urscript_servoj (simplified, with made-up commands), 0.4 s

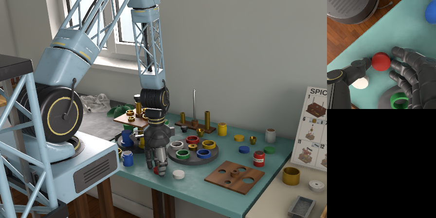R joints -2 41 2 133 -12 6 -36, 508 27 23, 0 0 -100, 64 77 0, 41, tips 0 -35 176, 30 29 178, 0 30 178, -30 30 178. Torso joints 568. Camera -401 -733 713, 73 58 -36, 61 -79 -5
servoj([-0.0330, 0.7218, 0.0294, 2.3226, -0.2013, 0.1033, -0.6269])
rq_move(186)
set_thumb([0.000, -0.035, 0.176])
set_index([0.030, 0.029, 0.178])
set_middle([0.000, 0.030, 0.178])
set_ring([-0.030, 0.030, 0.178])
set_torso([0.568])

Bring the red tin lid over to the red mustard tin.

servoj([-0.0224, 0.7066, 0.0354, 2.3218, -0.2033, 0.1190, -0.6311])
rq_move(214)
set_thumb([0.000, -0.027, 0.175])
set_index([0.030, 0.026, 0.178])
set_middle([0.000, 0.028, 0.178])
set_ring([-0.030, 0.028, 0.177])
